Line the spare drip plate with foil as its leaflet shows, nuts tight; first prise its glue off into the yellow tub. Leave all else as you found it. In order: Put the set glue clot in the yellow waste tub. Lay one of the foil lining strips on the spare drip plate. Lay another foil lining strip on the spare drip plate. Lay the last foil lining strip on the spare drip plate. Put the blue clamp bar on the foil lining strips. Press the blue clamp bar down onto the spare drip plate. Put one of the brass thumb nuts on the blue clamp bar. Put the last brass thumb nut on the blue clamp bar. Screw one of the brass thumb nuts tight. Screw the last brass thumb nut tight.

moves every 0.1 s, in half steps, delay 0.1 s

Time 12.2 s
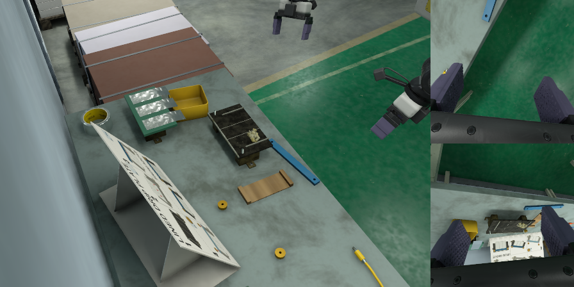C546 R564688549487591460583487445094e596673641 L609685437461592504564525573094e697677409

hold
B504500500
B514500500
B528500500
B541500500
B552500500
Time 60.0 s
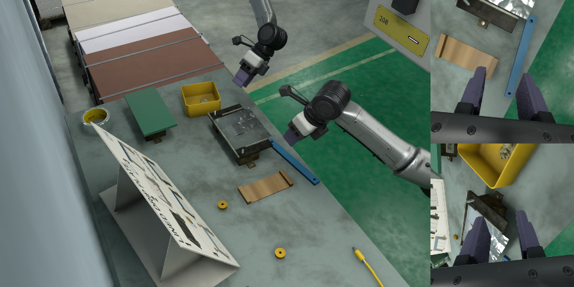C546 R514710522447580470526549583036e536637609 L553704451469591529578506562033e633692399

R437488576537444506500e535492574 L491536576514510497500
R436486574534444506500e533494562 L493526553510508497500
R438486573532444506500e529480550 L495516531506504499500
R440488572530444507500 L498508514503502501500
R442488567528446506500
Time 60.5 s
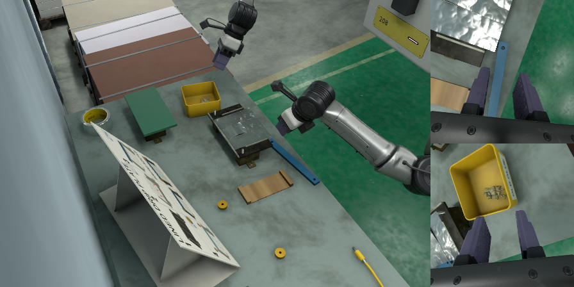C546 R498707543458586471476520595036e545633625 L551710464473588538582500558033e630697406

R454492552522458505500
R472494534515474504500e510508515 L499498498
R489498514508488503500
R498500505503496501500
R499498498
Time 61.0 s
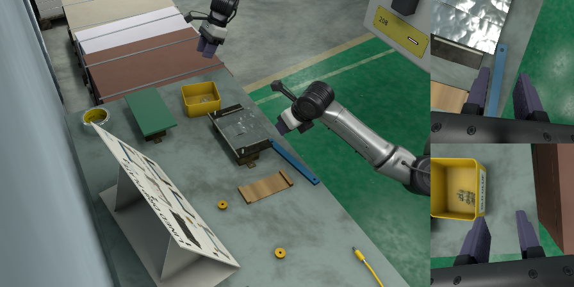C546 R491706551462588473455508589036e547633628 L551710463473588538582500558033e630697406

hold
hold
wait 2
R502500499
hold
hold
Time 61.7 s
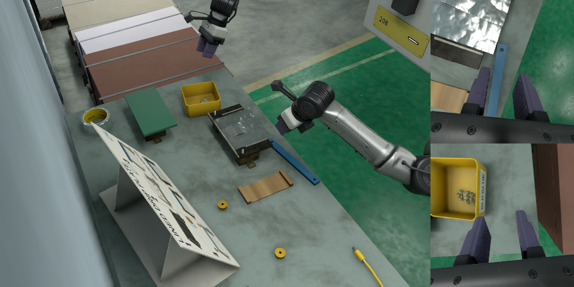C546 R491705551462588473455508589036e547633628 L551710463473588538582500558033e630697406

hold
L500514500
L499530503
L499554503
L498572505
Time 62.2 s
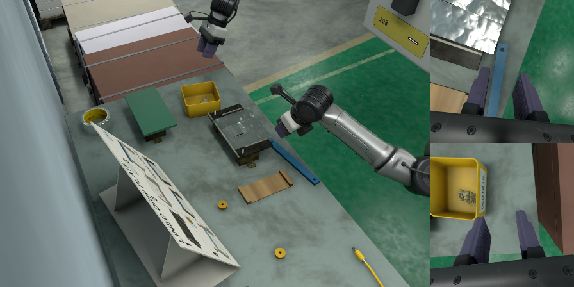C546 R491705551462588473455508589036e547633628 L551719464473588538582500558033e631700407

L498576505
L497568504
R500500500 L499554503499500498500
L499540503
L496524502
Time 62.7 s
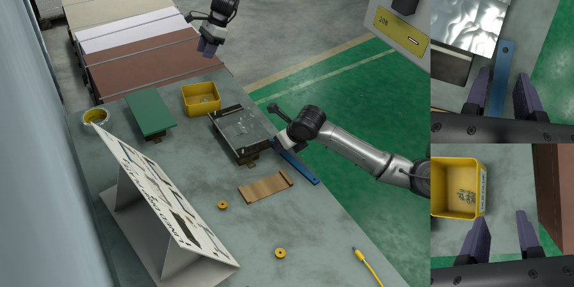C546 R491705551462588473455508589036e547633628 L550733465474589538582500558033e634705410

L498514501
L500506500
hold
L502500499500500500466
hold
L500500500
hold
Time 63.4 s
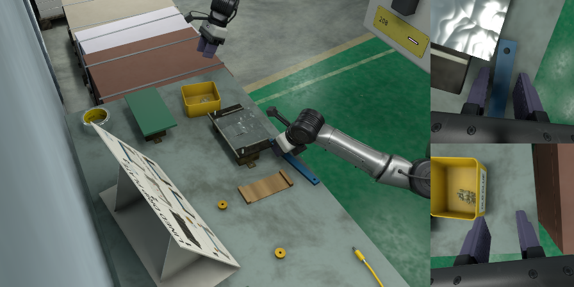C546 R491706551462588473455508589036e547633628 L550735465474589538582500558033e635706411

hold
hold
hold
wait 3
L507496501
L514490502
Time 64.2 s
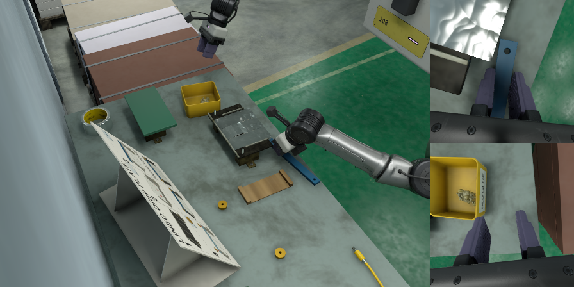C546 R491706551462588473455508589036e547633628 L550735465474589538582500558021e635706410

L519474502
L518456500
L509438500
L497428504e479482495
L480430510500502500500
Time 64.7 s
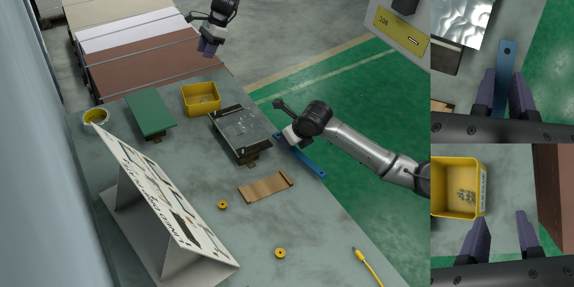C546 R491706551462588473455508589036e547633628 L554722465473589538582500558021e634702408

L464444518500504500500
L444462523500508500500
L430480530500510500500
L419490535500512500500
L416492537500512500500
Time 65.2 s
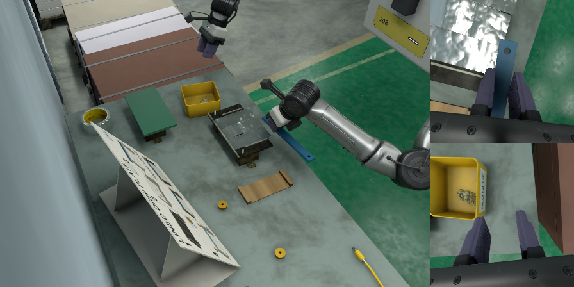C546 R491706551462588473455508589036e547633628 L538713473477589540586499551021e617696416

L416494537501512502500
L415494535499510503500
L415498531498508501500
L419502526
L426504521500502500500
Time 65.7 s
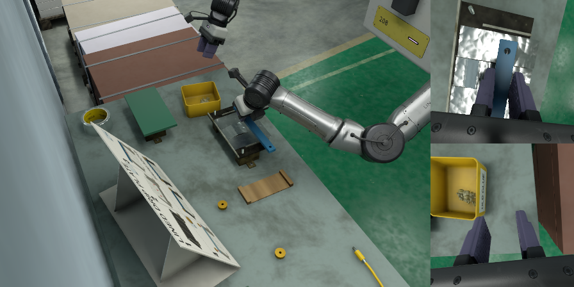C546 R491705551462588473455508589036e547633628 L516712482480588542590499543021e599687431

L433506518
L450506511
L467504505
L485502501
hold
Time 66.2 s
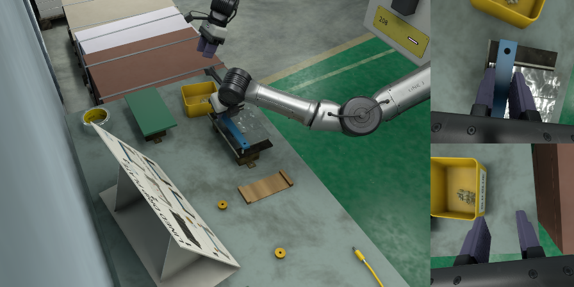C546 R491706551462588473455508589036e547633628 L504713485481588543590499543021e591680442

hold
hold
L499500498
L499502498
L499506498
L499510498498500501500
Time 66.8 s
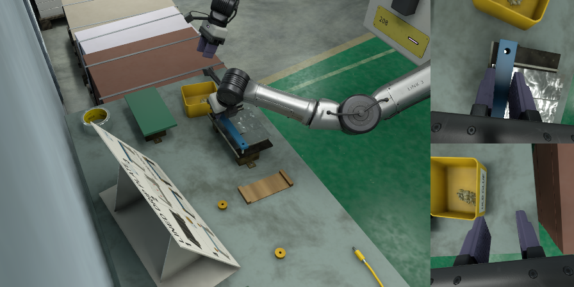C546 R491706551462588473455508589036e547633628 L504714484480588543590499543021e591680442

L499512498
L500512500
L500512500499498498500
L500510500
L499510498
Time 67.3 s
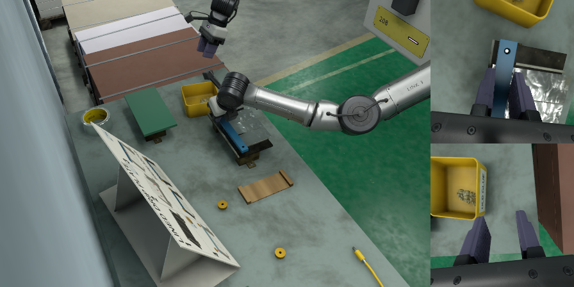C546 R491706551462588473455508589036e547633628 L504717484480589542590499544021e591681443

L500510500
L500510500
L500510500
L500512500
L500512500
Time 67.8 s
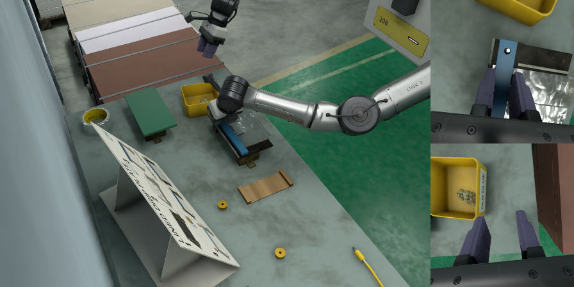C546 R491706551462588473455508589036e547633628 L504720484480589542590499544021e592682443

hold
L500500500
hold
hold
hold
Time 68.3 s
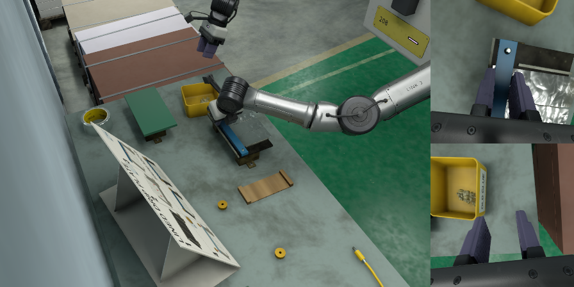C546 R491706551462588473455508589036e547633628 L504720484480589542590499544021e592682443

hold
hold
L500500500500500500510
hold
hold
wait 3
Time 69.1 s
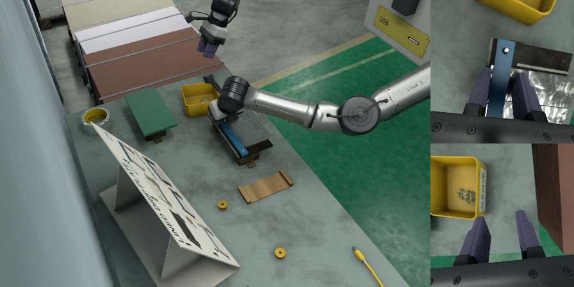C546 R491706551462588473455508589036e547633628 L504720485481589542590499544030e592682443

L496496497
L496490497
L497480486499496503507
L499474467499492503500
L501480444500486500500
L501488421499478498500
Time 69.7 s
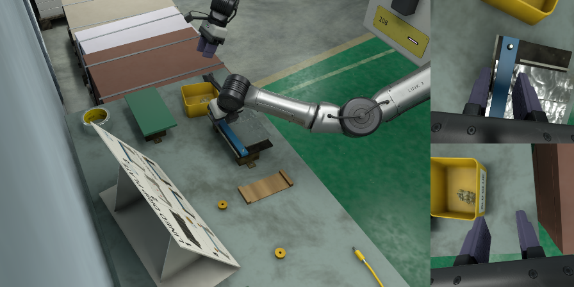C546 R491705551462588473455508589036e547633628 L504716478477589540587500549031e593681438

L500494406499474498500
L500496402498474501500
L502500401498472501500
L501504399501472502500
L501508399501472502500
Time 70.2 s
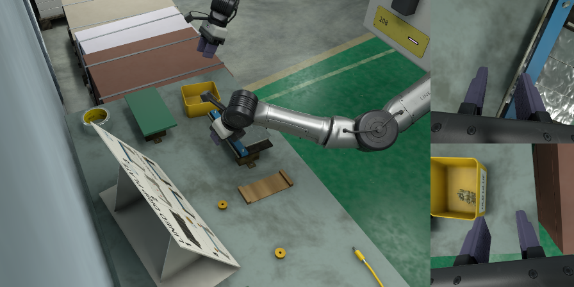C546 R491705551462588473455508589036e547633628 L504715451468589533572501570038e600681424

L502512401501472502500e522506469
L501516403502474504500e522508473
L501520403504474503500
L502518405502474504500
L500516411502474504500
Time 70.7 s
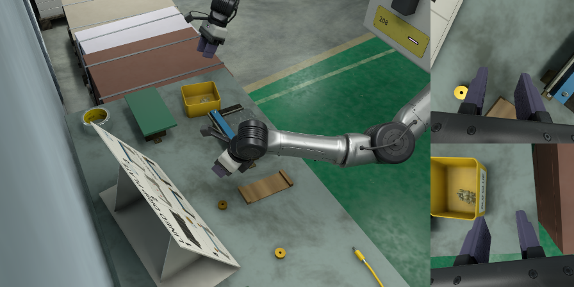C546 R491706551462588473455508589036e547633628 L504719427459588526554500584038e605681417

L502514428502480504500
L500510451501486502500
L499506471500492500500
hold
hold
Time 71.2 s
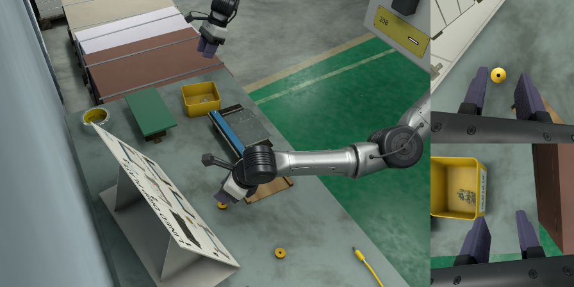C546 R491706551462588473455508589036e547633628 L504722412455587521542500591038e606681415

hold
L502500499
L500506500
L498516501
L494530505
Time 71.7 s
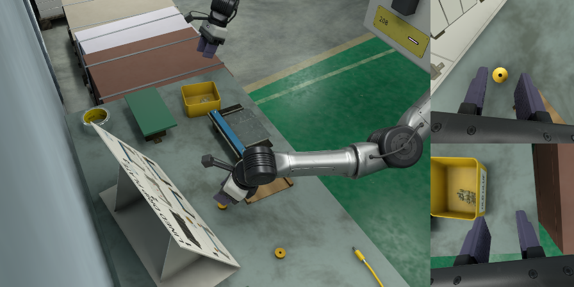C546 R491706551462588473455508589036e547633628 L504723412455587521542500591038e606681415

L490544507
L489550505
L491544504
L495530503
L498518501
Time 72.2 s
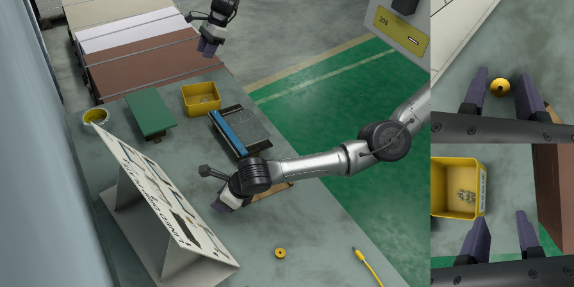C546 R491705551462588473455508589036e547633628 L502734414455587521542500591038e602682422

L498510501
hold
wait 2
L500500500500500500462
hold
hold
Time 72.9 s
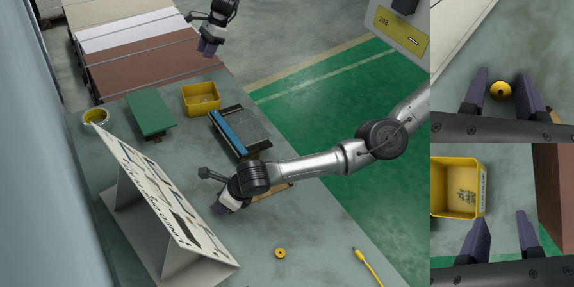C546 R491706551462588473455508589036e547633628 L502735414455587521542500591037e601682423

hold
hold
hold
hold
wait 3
L504490498
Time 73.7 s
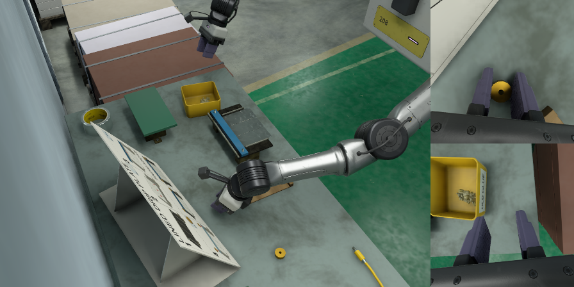C546 R491705551462588473455508589036e547633628 L502735414455587521542500591026e601682422

L505478497
L505462502
L506452513
L502454539
L499464565e507514501
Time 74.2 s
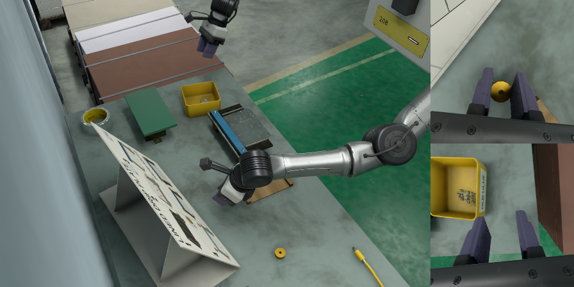C546 R491706551462588473455508589036e547633628 L503725419455587520542500591026e605682417

L493472590
L491476603
L491478607
L490478605
L490478605
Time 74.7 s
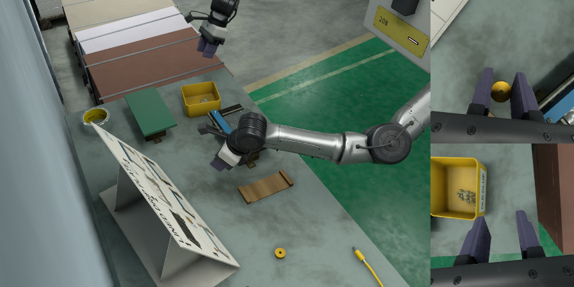C546 R491706551462588473455508589036e547633628 L501719444454587521542500591026e603685423

L491476603
L492476602
L492478602
L491478603
L490476605e472494561
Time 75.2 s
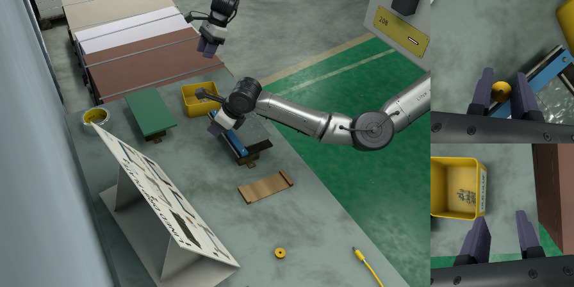C546 R491706551462588473455508589036e547633628 L499712475455587521542500591026e596684435

L491476603
L493480595
L494484570
L496490542
L498496519
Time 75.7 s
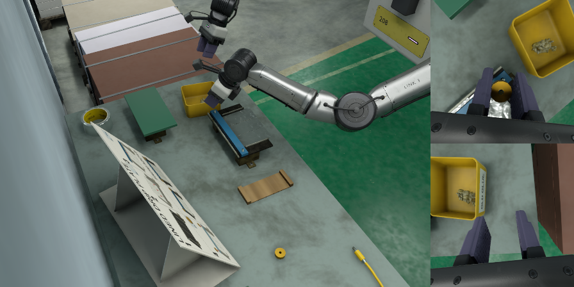C546 R491706551462588473455508589036e547633628 L497708494455587521542500591026e590681448

hold
hold
hold
L500508500
L500516500
L500522500
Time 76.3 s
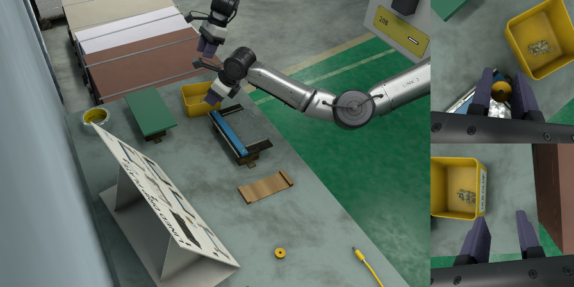C546 R491706551462588473455508589036e547633628 L497710495454587521542500591026e590682449

L499524498
L499526498
L500524500
L500520500
L500514500
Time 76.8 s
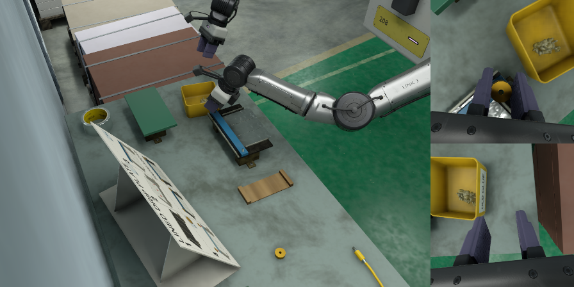C546 R491706551462588473455508589036e547633628 L497716494455587521542500591026e591684449

L500510500
L500508500
L500506500
hold
hold
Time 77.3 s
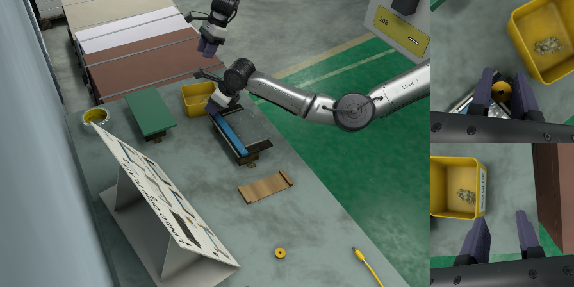C546 R491706551462588473455508589036e547633628 L497718494455587521542500591026e592685450

L497502499500498500512
hold
L498502501500500500500
hold
hold
hold
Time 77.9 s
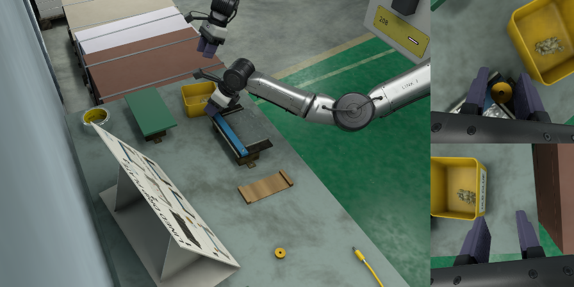C546 R491706551462588473455508589036e547633628 L497718495455587521541500591038e591685450

L502498499
L502488499
L504478496
L509468482501496497500
L516466465502492495500
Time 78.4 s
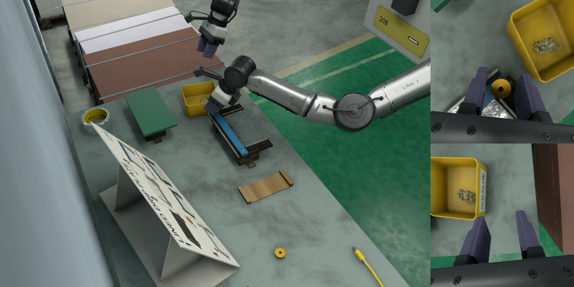C546 R491705551462588473455508589036e547633628 L498713492455587520540499592038e592684447

L525478438503488492500
L532494415505482487500e525514447
L536506402505478484500
L537510399505476482500
L536512397505476482500
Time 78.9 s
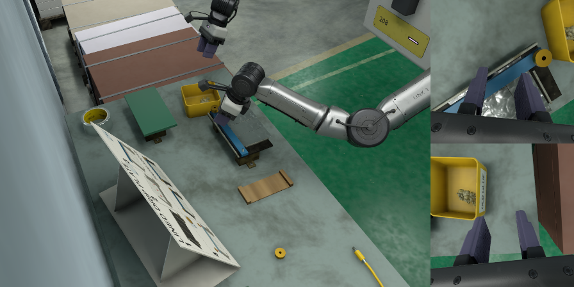C546 R491706551462588473455508589036e547633628 L507712471463591517523492597038e598686433

L534510398504476485500
L537510399504476485500
L537510399503476483500
L536510397503476483500e531502458
L535510396501476484500
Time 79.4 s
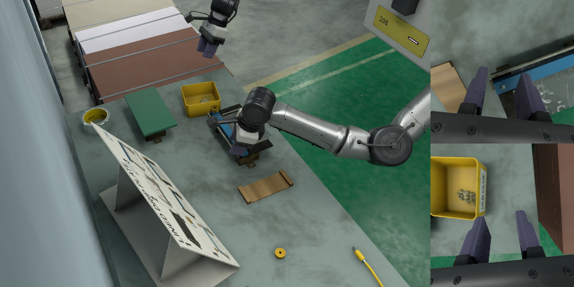C546 R491706551462588473455508589036e547633628 L517715440474596512497487599038e607687419

L538510396501474484500
L538508396499474485500
L536508397499474485500
L537510399500474487500
L537510399498476487500
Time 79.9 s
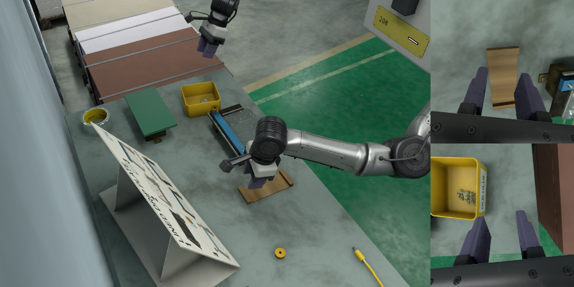C546 R491705551462588473455508589036e547633628 L526717414484598508473488596038e614684408

L537508399497476486500
L536508397497474486500e514486479
L536508397496474487500
L537510399494474487500
L533506408495476489500
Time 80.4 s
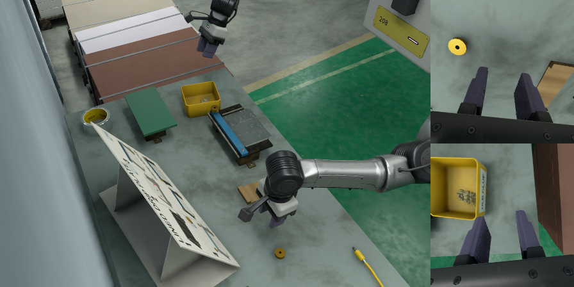C546 R491705551462588473455508589036e547633628 L536720387496600502450496587038e618680402

L526506431498482492500
L515502457497490495500
L508502480498494496500
hold
hold
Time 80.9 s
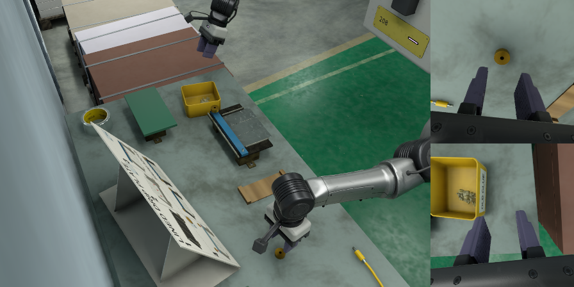C546 R491706551462588473455508589036e547633628 L541720376500600501441500581038e618677400

hold
L500508500
L499518498
L497534499498502501500
L497546499
L500552500
